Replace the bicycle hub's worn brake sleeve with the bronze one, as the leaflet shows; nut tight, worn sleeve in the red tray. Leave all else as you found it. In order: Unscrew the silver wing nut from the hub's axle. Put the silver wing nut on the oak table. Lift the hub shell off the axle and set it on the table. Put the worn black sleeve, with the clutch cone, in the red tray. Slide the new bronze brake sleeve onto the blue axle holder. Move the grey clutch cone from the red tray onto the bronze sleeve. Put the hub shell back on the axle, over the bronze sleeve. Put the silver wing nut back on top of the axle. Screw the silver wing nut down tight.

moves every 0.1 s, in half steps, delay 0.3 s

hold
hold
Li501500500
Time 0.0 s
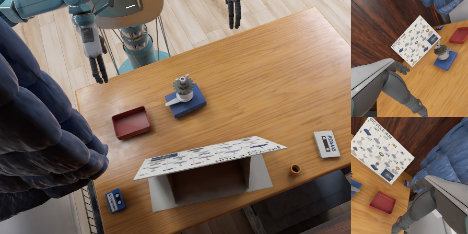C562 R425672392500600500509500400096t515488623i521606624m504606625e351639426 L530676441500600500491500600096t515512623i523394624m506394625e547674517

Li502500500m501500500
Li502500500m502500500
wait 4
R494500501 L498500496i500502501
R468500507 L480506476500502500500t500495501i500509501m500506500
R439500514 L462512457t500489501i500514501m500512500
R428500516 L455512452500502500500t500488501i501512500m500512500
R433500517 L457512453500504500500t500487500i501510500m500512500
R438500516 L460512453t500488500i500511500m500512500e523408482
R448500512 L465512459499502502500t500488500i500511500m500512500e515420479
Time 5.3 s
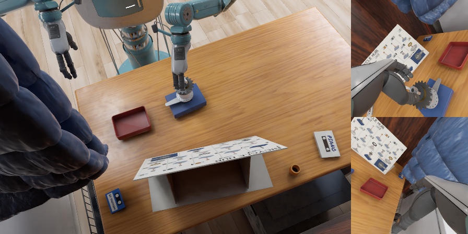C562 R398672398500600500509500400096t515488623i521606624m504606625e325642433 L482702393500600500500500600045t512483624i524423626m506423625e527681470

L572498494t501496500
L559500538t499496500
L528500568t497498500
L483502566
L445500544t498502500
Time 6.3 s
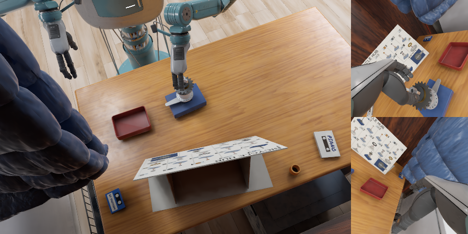C562 R398672398500600500509500400096t515488623i521606624m504606625e325642433 L481702392500600500500500600046t512484624i524423626m506423625e526682470

L572500501t500495499e541486528
L555500543t498495499
L523500569
L477500564t497501500
L441500539
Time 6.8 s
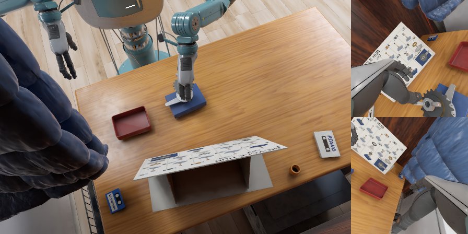C562 R398673398500600500509500400096t515488623i521606624m504606625e325642433 L490701384500600500500500600045t518483625i524423626m506423625e524679465

L431500494t500503500
L444500454t501504500
L484500435t503502500
L526498435
L560498466t502497500
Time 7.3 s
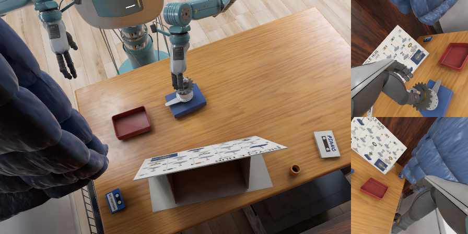C562 R398672398500600500509500400096t515488623i521606624m504606625e325642433 L481701392500600500500500600046t512484624i524423626m506423625e526681469

L571498506t500496500
L553500546t498496500
L517502570
L472502561t497501500
L441500532t498502500
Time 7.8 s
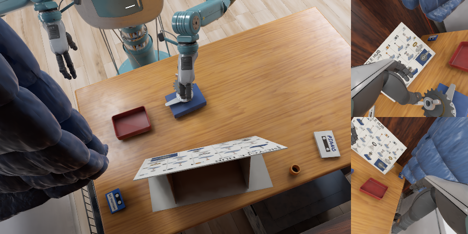C562 R398673398500600500509500400096t515488623i521606624m504606625e325642433 L490701384499600500500500600045t518483624i524423626m506423625e525678466

L440500495t499502500
L458500473
L481500485
L500502507
L514506522
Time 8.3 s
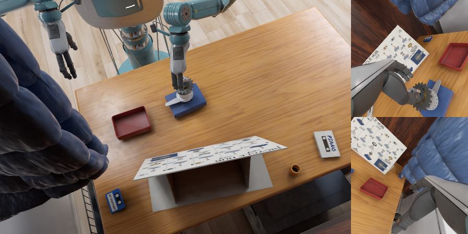C562 R398673398500600500509500400096t515488623i521606624m504606625e325642433 L481701392500600500500500600045t515483624i524423626m506423625e526681469

L522508525
L524508519
L523506509
hold
L504500501
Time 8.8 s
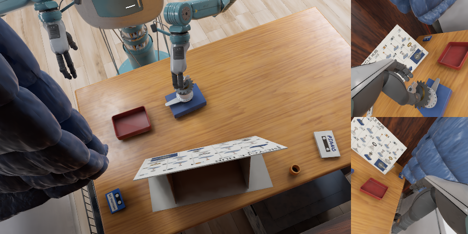C562 R398672398500600500509500400096t515488623i521606624m504606625e325642433 L483702395500600500500500600046t515484624i524423626m506423625e527682470

Le506494499
hold
hold
hold
L500500500500504500500t501495500i500505500m500505500
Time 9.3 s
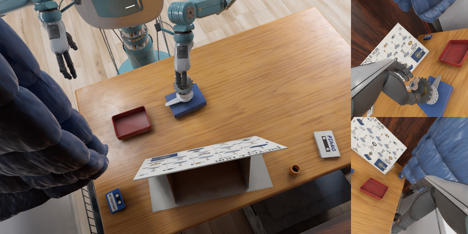C562 R398673398500600500509500400096t515488623i521606624m504606625e325642433 L486703396500600500500500600046t515484624i524423626m506423625e529681473

L499502497500508500500
Li500505500m500505500
L500500500500502500500t500496500i500505500m500505500
Li500505500m500505500
Lt500497500i500505500m500505500
Lt500496500i500506500m500505500
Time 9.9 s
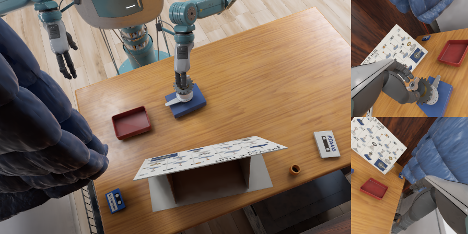C562 R398672398500600500509500400096t515488623i521606624m504606625e325642433 L485703395500600500504500600037t515479624i524428626m506428625e530681473

Lt500496500i500506500m500505500
Lt500496500i500506500m500505500
Lt500496500i500506500m500505500
Lt500496500i500506500m500505500
Lt500496500i500501499m500505500
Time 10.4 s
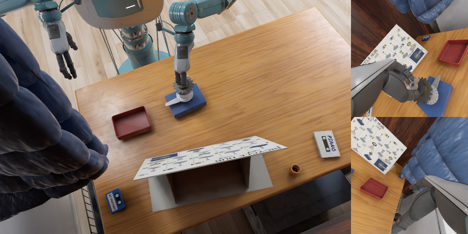C562 R398672398500600500509500400096t515488623i521606624m504606625e325642433 L485703395500600500504500600023t515474624i524436626m506436625e530681473

Lt500501500i500500499m500505500
Lt500496499i499505499m500501499
Lt501488497i499509498m500504498
Lt501483495i498511497m500506496
hold
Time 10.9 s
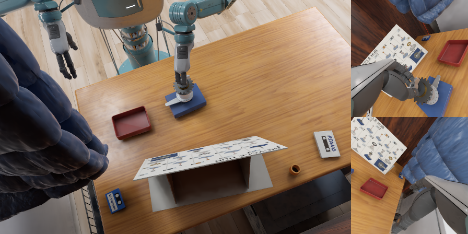C562 R398672398500600500509500400096t515488623i521606624m504606625e325642433 L486703395500600500504500600016t515472625i524440626m506442626e530681473

hold
L500496500500492500500i498510497
L500494500500482500500
L500494500500480500500
L500494500500484500500
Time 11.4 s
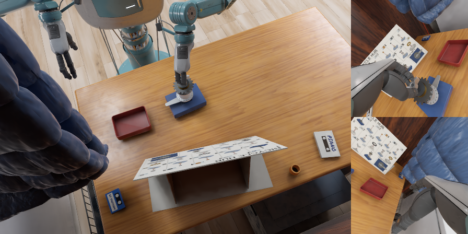C562 R398672398500600500509500400096t515488623i521606624m504606625e325642433 L485703395500600500504500600013t515470624i524441626m507442625e530681473

L500494500500486500500
L500494500498486499500
hold
hold
Lt503486496
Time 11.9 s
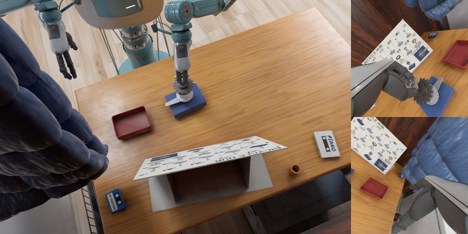C562 R398672398500600500509500400096t515488623i521606624m504606625e325642433 L486701396499600500489500599012t515469624i525442626m507442625e528681471

hold
hold
L501480498502500501500
L507466497503504499500
L523476494503514499500
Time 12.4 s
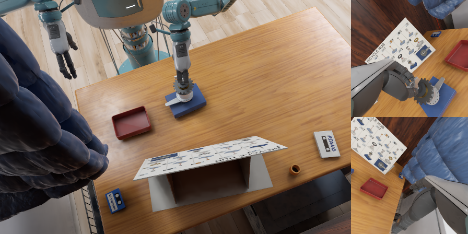C562 R398672398500600500509500400096t515488623i521606624m504606625e325642433 L486701396500600499485501599013t515470624i525442626m507442625e527681470

L539498493500524500500
L552512492500532500500
L556516490500536500500t502483495i497512496m499507498
L557518488499538502500t502481494i497513495m499508497
L558518489499538502500t503479493i497514494m499508496
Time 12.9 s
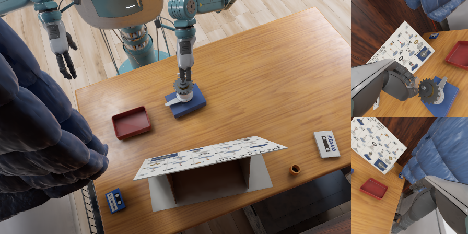C562 R398672398500600500509500400096t515488623i521606624m504606625e325642433 L490697395500600501495499600013t516470624i525441626m507442625e530678471

L558518489500538500500
L558522489500538500500i496513495
L557538488500536500500m500507497
L553560490498534499500
L541584494498526499500
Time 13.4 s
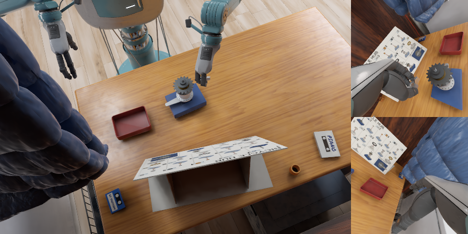C562 R398672398500600500509500400096t515488623i521606624m504606625e325642433 L505701392500600501529499596011t516469624i525443626m506444624e537675478

L528600495500518500500
L517606497500512500500
L511604498500508500500
L507592500
L503576499498502499500t501480493m500506497
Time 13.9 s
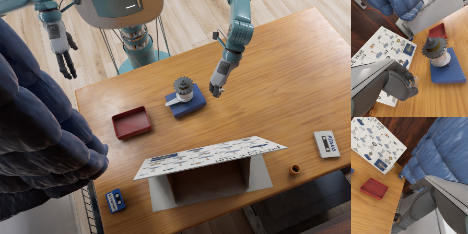C562 R398672398500600500509500400096t515488623i521606624m504606625e325642433 L517719390500600501553500585012t516469624i524441626m506444625e535678479

L499552502
L499528502t500483495i498513496m500505498
L500512500t500485495i498512495m500504498
Lt501486496i498512496
Li497511496
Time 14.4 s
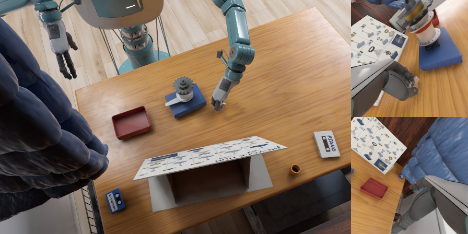C562 R398673398500600500509500400096t515488623i521606624m504606625e325642433 L519741389499600500557500582011t516469624i524441626m506444625e530685478

hold
hold
Lt501492498i499505498m500502499
L500500500500498500500t500499500i501500500m500500501
Lt500501500i500499500m500499500
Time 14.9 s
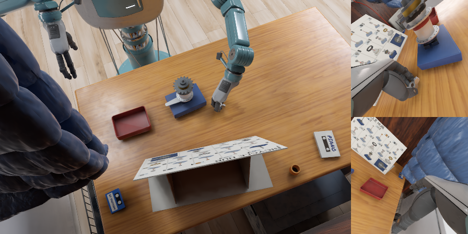C562 R398672398500600500509500400096t515488623i521606624m504606625e325642433 L519743389500600500557500582012t515470624i524442626m506444625e529686478

Lt500501500i500499500m500498500
Lt500502500i500498500
L500496500t500502500i500497500m500497500
L500474500t500508500i499488499m500490500
L500450500502500501500t500512500i499484499m500485500
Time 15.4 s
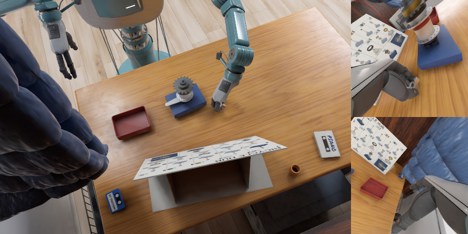C562 R398672398500600500509500400096t515488623i521606624m504606625e325642433 L519743389500600500556500583016t515472625i525440626m506442625e529686478

L497446501505498511500t500515500i499483499m501482500
L494460501506494519500t500517500i500484500m501482500
L492474502509490526500t500517500i500484500m501482500
L491486503511488530500t501511500
L489490505512486532500t501504500m500493500
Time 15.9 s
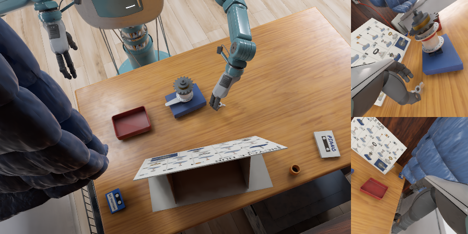C562 R398672398500600500509500400096t515488623i521606624m504606625e325642433 L518734390495600502555501584049t515486625i524422625m506423625e531684478

L489492505512486532500
L488492504512486532500
L488492504512486532500
L489494505512486532500
L489494505512488532500
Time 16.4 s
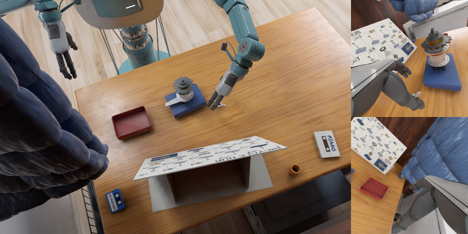C562 R398672398500600500509500400096t515488623i521606624m504606625e325642433 L514730391467594510544506590076t515499625i524408625m507408625e530684477

L489494505512488532500
L489492505510486531500
L488494506510486531500e498506506
L488494506512486532500
L489494505512486532500
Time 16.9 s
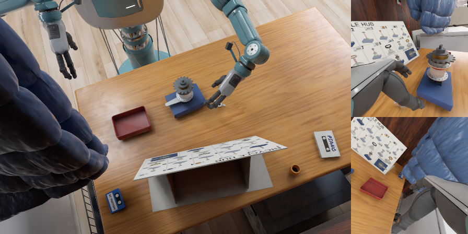C562 R398672398500600500509500400096t515488623i521606624m504606625e325642433 L510727392439579513530508595076t515499625i524408625m507408625e528685475

L487494505512486532500
L487494505512486532500
L488496506511488530500
L488496506509488528500
L489496505507490525500
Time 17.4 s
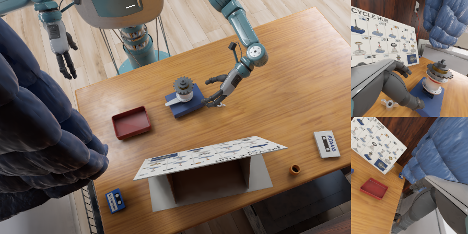C562 R398673398500600500509500400096t515488623i521606624m504606625e325642433 L506725393418556510516504599076t515499625i524408625m507408625e527688477

L493496503504494515500
hold
hold
hold
L474502502t500497500i500505500m500505500
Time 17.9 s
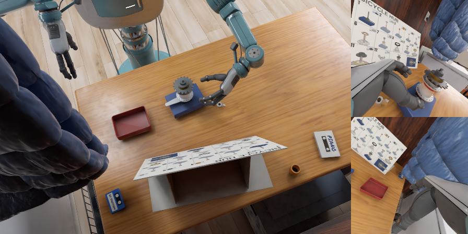C562 R398672398500600500509500400096t515488623i521606624m504606625e325642433 L503723395408538506507500600076t515499625i524408625m507408625e525692480

L449504503
L438506506t500497500i500505500m500505500
L441504505t500497500i500505500m500505500
L450502502t499497500i500505500m500505500
L463500501t499497500i500505500m500505500
L480498501t500497500i500505500m500505500
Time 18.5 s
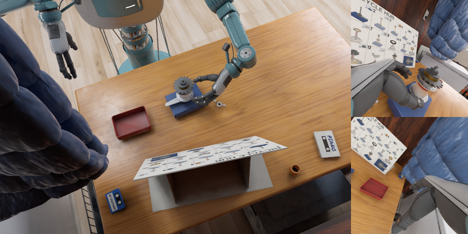C562 R398672398500600500509500400096t515488623i521606624m504606625e325642433 L495723395408538506507500600069t516496625i524413625m507412625e523696484

L493500500t500497500i500505500m500505500
Lt500497500i500505500m500505500
Lt500497500i500505500m500505500
Lt500496500i500505500m500505500
Lt500496500i500505500m500505500
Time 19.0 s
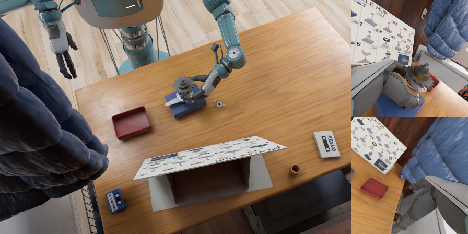C562 R398672398500600500509500400096t515488623i521606624m504606625e325642433 L487723395408538506507500600056t515492625i524421625m506420625e522698486

Lt500496500i499500500m500505500
Lt500495500i500499500m500500499
Lt500495500m500499500
Lt500495500
Lt500494500
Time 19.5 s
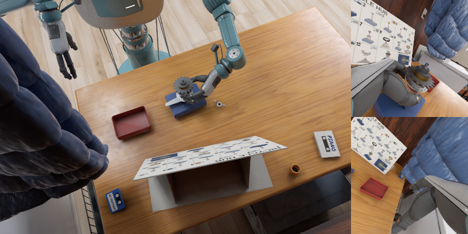C562 R398673398500600500509500400096t515488623i521606624m504606625e325642433 L487724395408538506507500600045t515487625i524427625m506427626e522698486

Lt500491498i500505499m500505498
Lt502476494i499513498m499513496
L500490500t504462487i498520495m499520493
L500472500t504459484i498521494m499521492
L500454500t505458484i498522494m500522492e523486506
L501440498
L501436498t507459484m499522492
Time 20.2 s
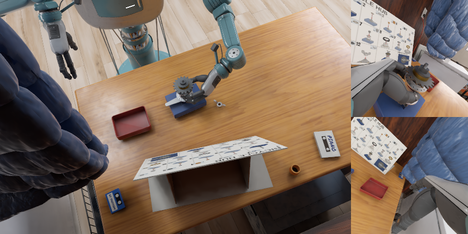C562 R398673398500600500509500400096t515488623i521606624m504606625e325642433 L487723396408538507507499600038t514480624i524428625m506427625e522698486

L502432501
L502432501
L500436500
L501438498t509458483
L501438498
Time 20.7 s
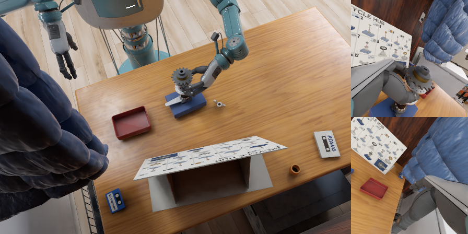C562 R398672398500600500509500400096t515488623i521606624m504606625e325642433 L487708395408538506507500600037t512480624i524429625m506427625e528694488

L503444507
L506452519
L515472535
L524496553
L528518568
